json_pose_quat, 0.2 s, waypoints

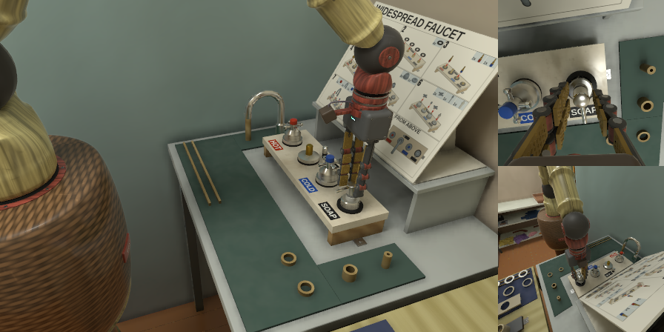R 680 47 116, -1 0 -100, 15 -99 0, 34. Camera 398 -597 599, 8 83 -55, 100 -10 -1
{"arm": {"position": [0.680, 0.047, 0.116], "rotation": [0.000, 0.997, 0.074, -0.007], "gripper": 0.034}}

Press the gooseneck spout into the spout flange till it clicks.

{"arm": {"position": [0.679, 0.052, 0.141], "rotation": [0.000, 0.997, 0.074, -0.006]}}
